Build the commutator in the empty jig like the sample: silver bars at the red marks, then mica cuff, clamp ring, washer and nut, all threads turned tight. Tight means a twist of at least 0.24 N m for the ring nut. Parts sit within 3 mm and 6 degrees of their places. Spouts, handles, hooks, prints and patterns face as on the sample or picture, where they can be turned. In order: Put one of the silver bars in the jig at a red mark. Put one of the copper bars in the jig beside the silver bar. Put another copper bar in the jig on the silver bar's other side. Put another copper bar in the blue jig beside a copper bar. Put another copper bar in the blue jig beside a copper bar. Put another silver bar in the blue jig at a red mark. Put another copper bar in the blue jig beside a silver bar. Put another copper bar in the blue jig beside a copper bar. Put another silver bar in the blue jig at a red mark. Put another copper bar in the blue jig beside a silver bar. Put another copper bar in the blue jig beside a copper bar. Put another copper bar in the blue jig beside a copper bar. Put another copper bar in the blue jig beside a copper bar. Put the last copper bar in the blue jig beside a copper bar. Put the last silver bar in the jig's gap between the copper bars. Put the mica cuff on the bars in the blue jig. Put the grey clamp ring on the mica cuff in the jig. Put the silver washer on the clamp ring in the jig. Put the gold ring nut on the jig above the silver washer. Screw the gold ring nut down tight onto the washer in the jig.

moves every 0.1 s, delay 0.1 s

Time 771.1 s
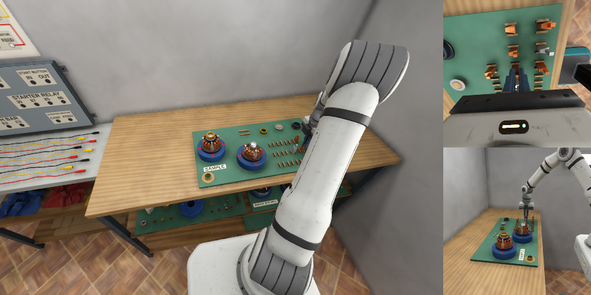C548 R598655395500600501518501402007e562539330

R497463500500497500500
R486458497500487500500
R471463493499476500500
R457475489499468500500
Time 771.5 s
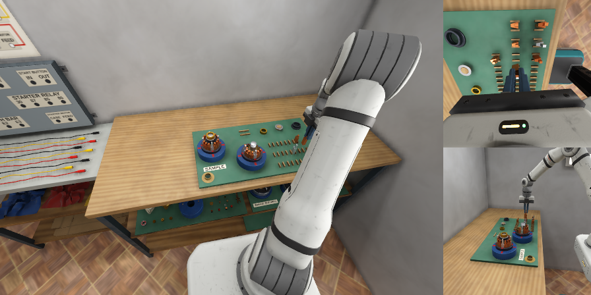C548 R594641394500600501530501405007e559534325

R449486488500465500500
R445494487500464501500
R445496487500463501500
R445497487499463501500
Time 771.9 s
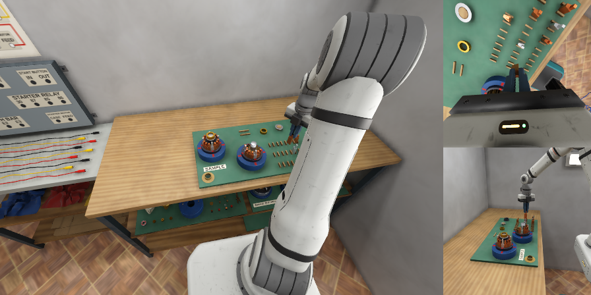C548 R574636390500600501572500430007e548527316

R445498487500465500500
R449499487500470500500
R457500489500476501500
R470500493499485501500
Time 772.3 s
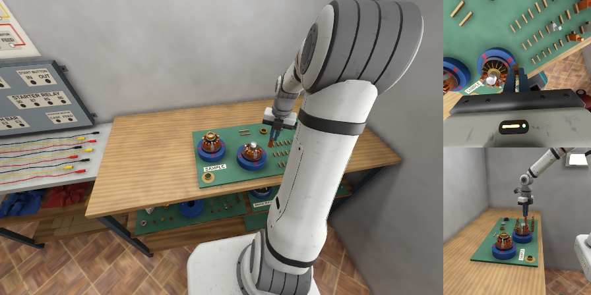C548 R554635385501600501594500466007e539523310

R481501496499493501500
R491501498
R497500499
hold
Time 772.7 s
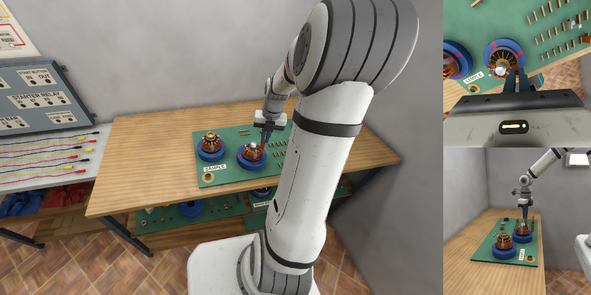C548 R545636383500600500598500480007e536522308

hold
R500504500501500500500
R500509500
R498514500
R495515501
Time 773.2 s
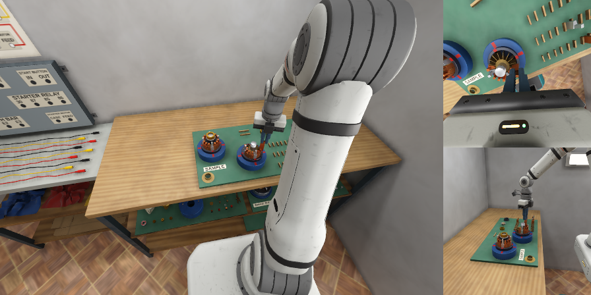C548 R545638383500600501598501480007e536522309

R496515501
R498514500
R500513500
R500511500
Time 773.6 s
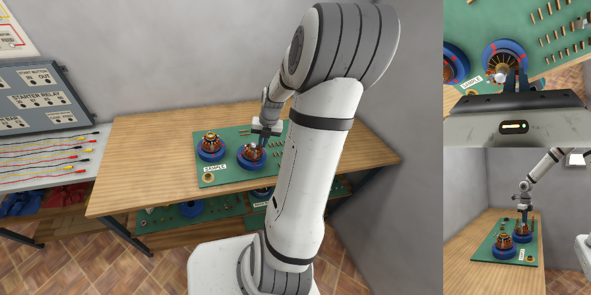C548 R543644383499600501598501480007e536524313

R500508500
R500505500
hold
hold
